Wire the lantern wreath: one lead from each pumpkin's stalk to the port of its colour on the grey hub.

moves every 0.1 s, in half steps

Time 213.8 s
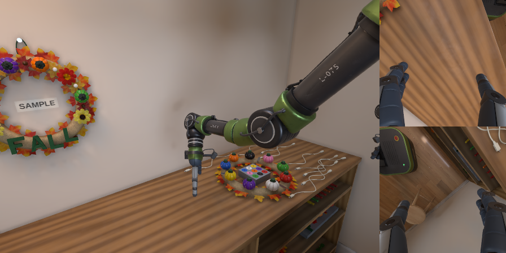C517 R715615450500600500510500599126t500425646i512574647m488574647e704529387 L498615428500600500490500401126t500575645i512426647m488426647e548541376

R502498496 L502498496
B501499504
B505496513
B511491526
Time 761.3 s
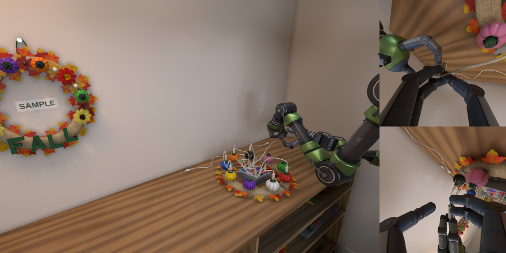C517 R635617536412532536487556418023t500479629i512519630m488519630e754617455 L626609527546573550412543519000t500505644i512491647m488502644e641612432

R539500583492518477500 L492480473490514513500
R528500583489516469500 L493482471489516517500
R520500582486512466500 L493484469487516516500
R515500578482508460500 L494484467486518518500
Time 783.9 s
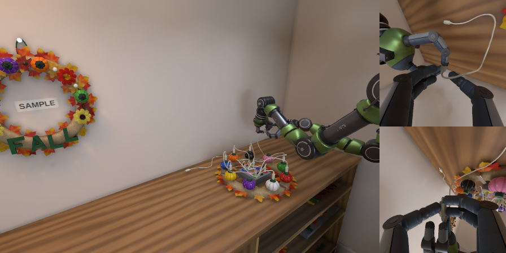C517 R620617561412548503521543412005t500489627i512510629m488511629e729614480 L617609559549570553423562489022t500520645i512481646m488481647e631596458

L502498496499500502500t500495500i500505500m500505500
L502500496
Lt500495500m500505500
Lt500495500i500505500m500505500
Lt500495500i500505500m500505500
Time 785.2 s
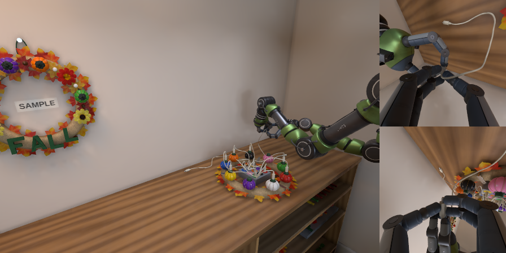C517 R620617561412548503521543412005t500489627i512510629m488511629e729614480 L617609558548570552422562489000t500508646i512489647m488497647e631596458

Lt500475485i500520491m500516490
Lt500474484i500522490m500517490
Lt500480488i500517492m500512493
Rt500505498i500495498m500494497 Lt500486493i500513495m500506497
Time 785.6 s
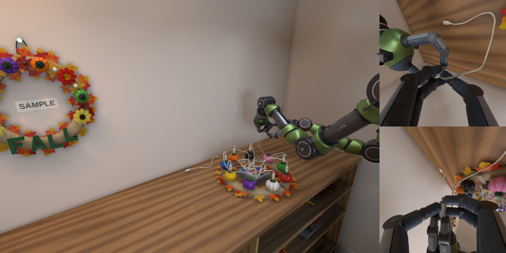C517 R620617561412548503521543412005t500489627i512510629m488511629e729614480 L617609558548571552422562489000t500505644i512490647m488500644e631596458

Rt500502499i500498499m500498499 Lt500488494i500512495m500505497
Rt500499500i500501500m500501500 Lt500489495i500511496m500505498
Rt500498500i500502500m500502500 Lt500486493i500513495m500507496
Rt500497500i500504500m500503500 Lt500483491i500515493m500509495
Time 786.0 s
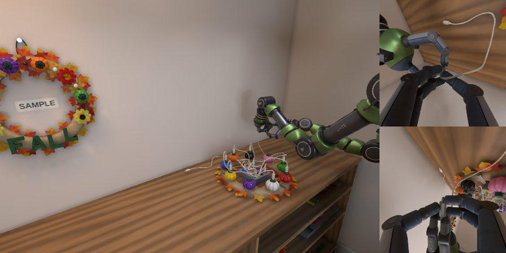C517 R620617561412548503521543412007t500487628i512511629m488512630e729614480 L617609558548571552422562489000t500505645i512490647m488499645e631596458

Rt500496500i500505500m500504500 Lt500481489i500517492m500511494
Rt500494501i500507501m500505501 Lt500486493i500513495m500507497
Rt500495501m500504501 Lt500489495i500511496m500505498
Rt500497501m500503501
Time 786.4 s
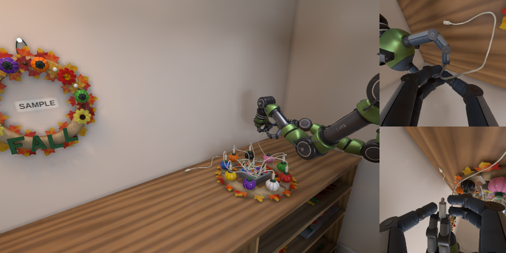C517 R620617561412548503521543412017t500482628i512516630m488516630e729614480 L617609558548570552422562489000t500504644i512490647m488499645e632596458

hold
hold
hold
R505498498
R531494498
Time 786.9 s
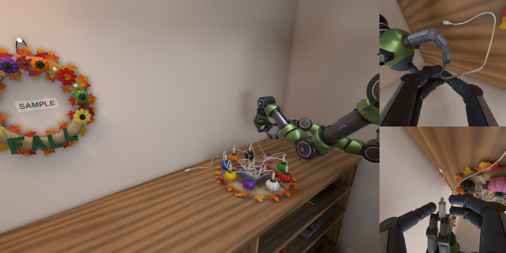C517 R620617561412548503521543412021t500480629i512518630m488518631e729614480 L617609558548570552422562489000t500505645i512490647m488499645e631596458

R562492497499500497500 L498498495
R582494491498502488500 L490492478498502506500
R582500484497504477500 L477484456495506513500
R569508479496506464500 L468482437492510520500
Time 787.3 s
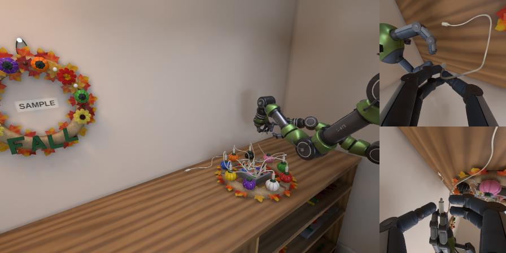C517 R629617560414550503522542412021t500480629i512518630m488518631e734615476 L616609557548571552421561489000t500504645i512490647m488499645e631596457

R552512478496508457500 L462484426489514526500
R541516480496508453500 L457488417484514528500
R532516481494508452500 L454492412481516529500
R527516483494508452500 L452496407481516529500t500488494i500512495m500507497
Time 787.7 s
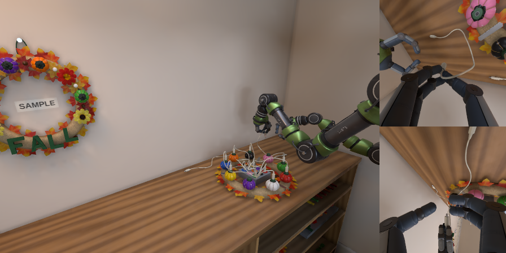C517 R638620557429571505528534410021t500480629i512518630m488519631e734615475 L609607544539582542412547491000t500504645i512490647m488499645e631599454

R523518481494510452500 L454498403481516529500t500485492i500514494m500509495
R521520481495510450500 L453504400481516531500t500483490i500516492m500511494
R517522481495508450500 L453506400482514532500t500480488i500518491m500513493
R517524481495508450500 L453512400481514529500t500478486i500520490m500514492
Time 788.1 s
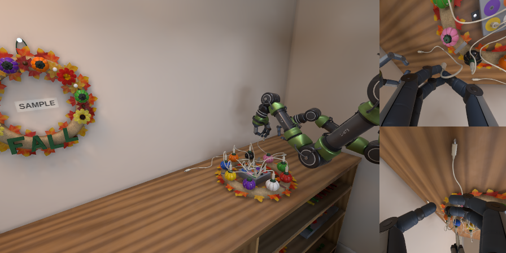C517 R642623554451587505531523408021t500480629i512518630m488519631e729614478 L601607528528591531405531495000t500504644i512490647m488500645e631602449

R514526482494508452500 L455518401479512524500t500476485i500522489m500516491
R512530481496508453500 L455526405477510519500m500515491
R511532483496508453500 L456534408478506512500t500481489i500518492m500511494
R510538482496508453500 L460542419481502505500t500487493i500514494m500506497
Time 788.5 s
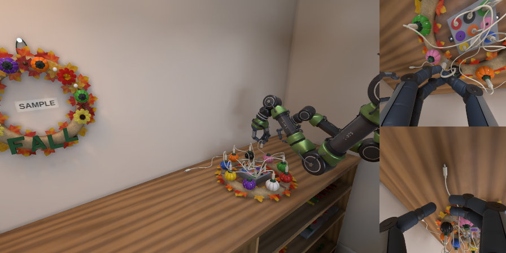C517 R644628552475597505532513406021t500480629i512518630m488519631e723612480 L594611513519596519402520498000t500504644i512490647m488501644e632606442

R510544482496508457500 L465552427485500500500t500489495i500511496m500504498
R510556482496506464500 L475560446490500498500
R508564486498504473500 L483562463
R506552490 L493548480i500511495
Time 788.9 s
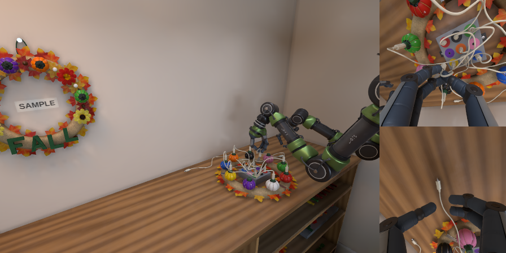C517 R646635550494600503530505405021t500480629i512518630m488519631e718611481 L589619504520597513402520496000t500504645i512490647m488499645e633609435

R505532493499502491500 L498526488
R503512497
hold
hold
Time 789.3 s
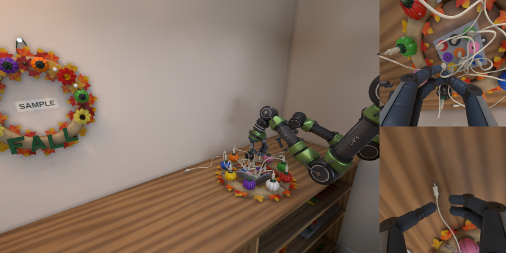C517 R646641549500600503529503404021t500480629i512518630m488519631e718611481 L588624502520597512402520496000t500504645i512490647m488499645e633610433

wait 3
R502498501 L502498501
hold
hold
R503500499
hold
L503498499
hold
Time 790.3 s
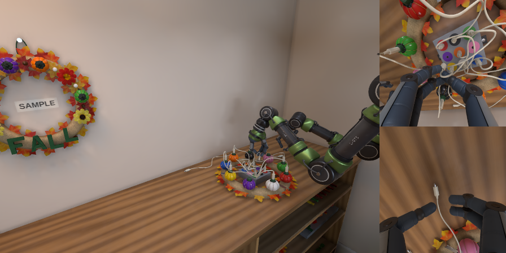C517 R646641549500600503529503404021t500480629i512518630m488519631e718611481 L588624502520597512402520496000t500504645i512490647m488499645e633610433

R502504501 L503504499499500502500
R505528515501496503500 L504534500495500507500
R507556529501492503500 L504564500494500510500
R508578534501492503500 L504568500494500510500
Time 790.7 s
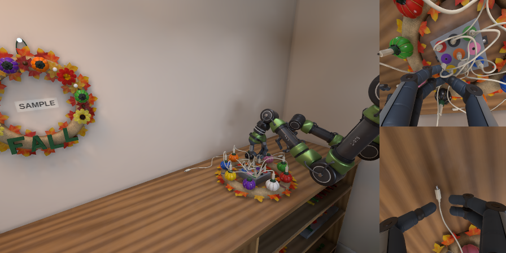C517 R647646552499600503531503405021t500480629i512518630m488519631e719611481 L588629502517598510402517496000t500504645i512490647m488499645e635611432

R507584529 L505554498
R506572518 L503534499
R503554508 L502524496
R502532501 L501516498
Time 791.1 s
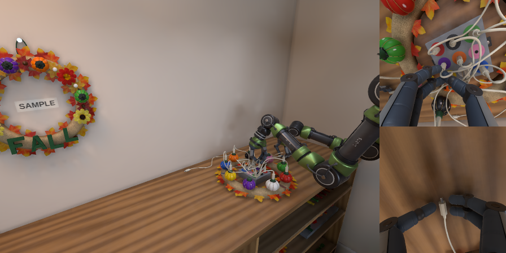C517 R647656555499600503533503406021t500480629i512518630m488519631e720611481 L589635502515599508401515496000t500504645i512490647m488499645e637612429

hold
Rt500499501 Lt500488494i500513495m500507497
Ri500501501 Lt500486492i500515494m500509496
Rm500501501 Lt500483490i500517492m500511494
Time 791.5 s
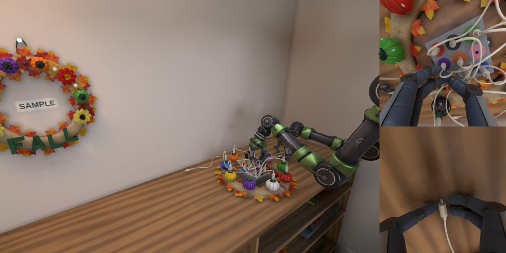C517 R647657555498600504533504406021t500480629i512518630m488518630e720611481 L589636502514599509401515496000t500504644i512489647m488499645e637612429

Lt500481489i500519492m500513493
Rt500503501i500497501m500497501 Lt500478486i500522489m500515491
R501506498t500504501i500496501m500496501 L501510498501500498500t500477485i500523489m500516491
R499506497 L501518498m500515491
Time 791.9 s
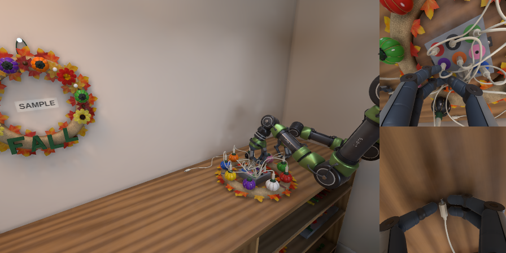C517 R647657555498600504533504406016t500483629i512516630m488516631e720611481 L589636502515599509401515496000t500503644i512489647m488501644e637612429

Rt500504500i500495500m500495500 L501526498
Rt500504500i500495500m500495500 L501530498
Rt500504500i500495500m500495500 L501530498499500497500
Rt500499501i500496501m500500501 L503520499
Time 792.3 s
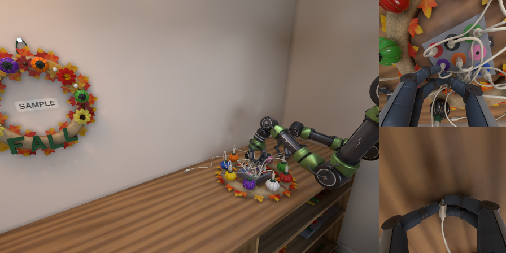C517 R647657555498600504533504406008t500486629i512511630m488512630e720611481 L588638502515598509401515496000t500502643i512488647m488501644e637612429

Ri500496500m500501500 L503512499
Rt500502499i500499499m500498499 L505504498
Rt500506497i500497498m500495498 L505498498
Rt500510494i500495496m500492496 L505494498
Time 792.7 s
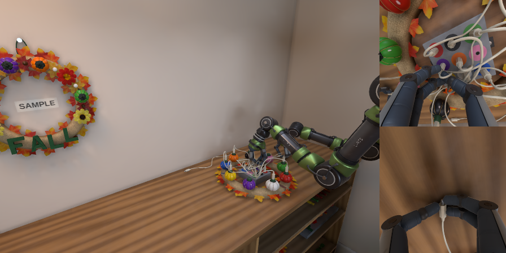C517 R647658555498600504533504406006t500487628i512509630m488511630e720611481 L588638502516598509401516496000t500503643i512489647m488501644e637612429

Rt500510495i500494497 L505492498
Rm500492497
Rt500508496 L503494499t500480488i500522490m500513493
Lt500479487i500523489m500513492
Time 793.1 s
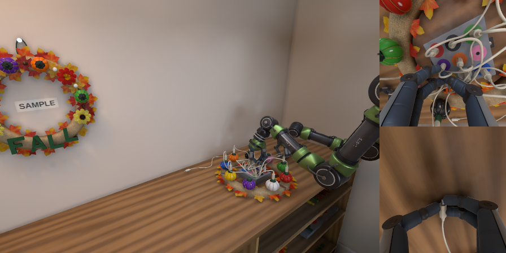C517 R647658555498600504533504406005t500488627i512509629m488511629e720611481 L588637502516598509401516496000t500503644i512489647m488501644e637612429

Lt500478486i500524488m500514491
hold
hold
Lm500514492
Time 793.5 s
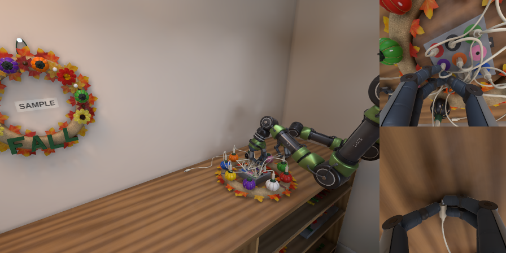C517 R647658555498600504533504406005t500488627i512509629m488511629e720611481 L588637502516598509401516496000t500503644i512489647m488501644e637612429

hold
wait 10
Lt500480488i500522489m500513493
Lt500485492i500517492m500508496
Lt500491496i500513495m500504498
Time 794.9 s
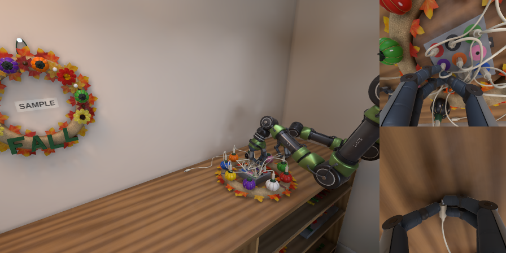C517 R647658555498600504533504406005t500488627i512509629m488511629e720611481 L588637502516598509401516496000t500503644i512489647m488500644e637612429

hold
hold
R500492496 Lt500492496i500510495m500503498
R498478495 Lt500502499i500502497m500494500
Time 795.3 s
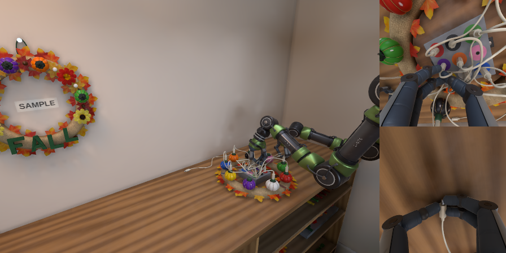C517 R647657555498600503533504406005t500488628i512509629m488511630e720611481 L588637502516598509401516496000t500503644i512489647m488499645e637612429

R492458492 Lt500515501i500492499m500483502
R485436489 L503494499t500520502i500488500m500479502
R477422482 L503488499t500520502i500488501
R471412475 L501484498t500516500i500493500
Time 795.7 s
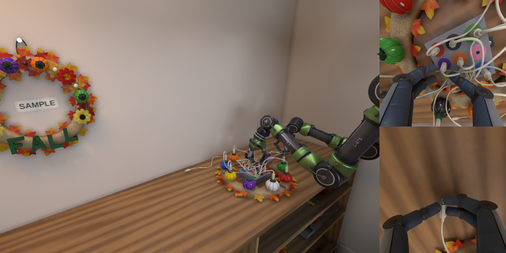C517 R645650553498600503533504406004t500489627i512509629m488511630e718610482 L589636502516598509401516496023t500520645i512480647m488481647e637612429

R467410471i500493496m500491495 L501478498t500511500
R466412468 L501476498
R467424469 L501474498
R471436475 L501476498t500501500
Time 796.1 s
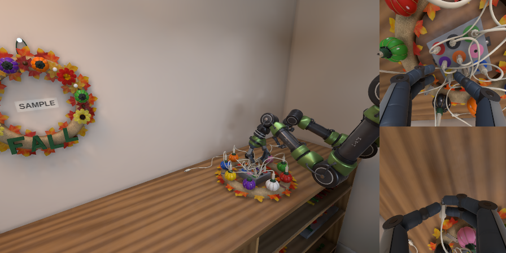C517 R639635548498600504533504406004t500489627i512509629m488511630e714608483 L589633502516598509401516496036t500530645i512477646m488477647e636612430

R482458482 L501482498t500496500
Lt500494500
hold
hold
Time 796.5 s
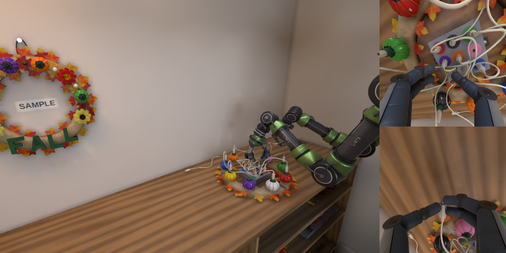C517 R637631547498600503533504406004t500489627i512509629m488511630e711607483 L588631502516598509401516496030t500525645i512477646m488477647e636611431

L503498499
hold
R499498497
R486490498503500508500
R468480498508502518500 L503494499
R456472497509504530500 L501470503
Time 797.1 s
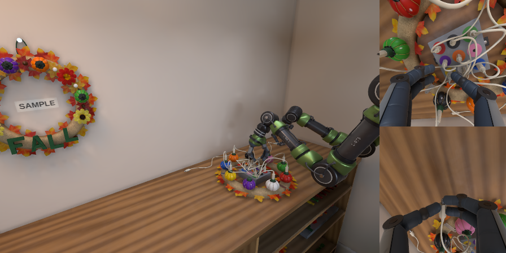C517 R635630547495600505533506406004t500489627i512509629m488511630e711607483 L589631502516598509401516496030t500524645i512477646m488477647e636611431

R450470496512506538500 L501440509
R446468495515506543500 L499414523503500497500
R444468494516506546500 L497400538507502494500
R443468496518506546500 L495396554514506488500
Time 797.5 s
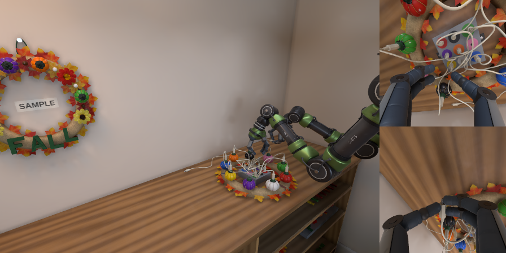C517 R626626546475596512527519406004t500489627i512509629m488511630e713609481 L588620505517598510402518496030t500524645i512477646m488477647e632608437

R442468493517508548500 L492398566523510481500
R442468493517508548500 L492408572528512475500
R442466493516508550500 L491418574530514469500
R444468494516506550500t500507497i500494497m500491494 L490430576526512463500
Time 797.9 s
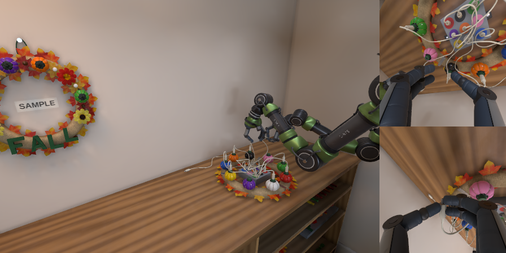C517 R616621546452585522516533407004t500489627i512509629m488511630e716610477 L587606517529593521404529505030t500524645i512477646m488477647e624601446

R441468495518506551500 L491436579524512458500
R443470496517508548500 L492444581524510458500
R443470496517508548500 L494448586526508459500
R444472494517508548500 L497454592527506461500
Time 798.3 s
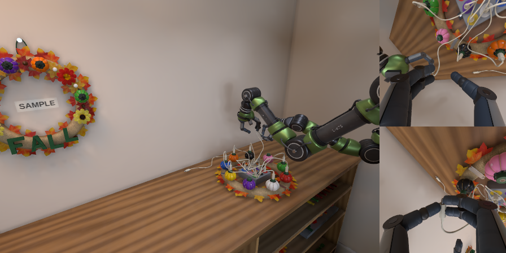C517 R606615546433567531502543410004t500488628i512509630m488510630e717612474 L586597530550581530414548515030t500524645i512477646m488477647e615592453

R446472495518506546500 L501464596526506463500
R450474495517506544500 L512486592524502469500
R455476494514504540500 L523510579519500475500
R469482496509504530500 L523518553
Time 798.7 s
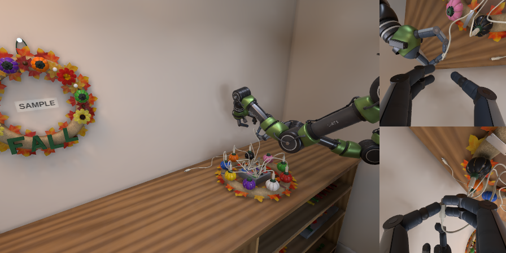C517 R597611546421547539488550414004t500488628i512509630m488510630e717612473 L587593544564566538424560524030t500524645i512477646m488477647e610586458

L516514528508500492500
hold
R501496498
hold
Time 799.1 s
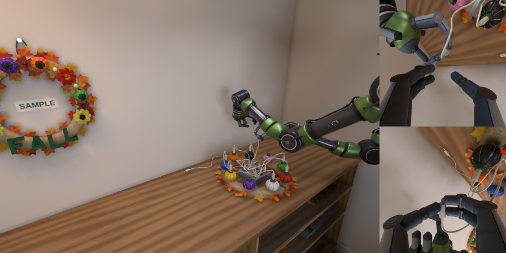C517 R595610545418540540483551415004t500488628i512509630m488510630e716611473 L588595548567563540426562526030t500524645i512477646m488477647e611586458

L503498499
L503500497499500502500t500496500i500504500m500504500
R503498499 L511518483497502507500t500497499i500503499m500503499
L522536468496502514500t500488496i500509497m500510497
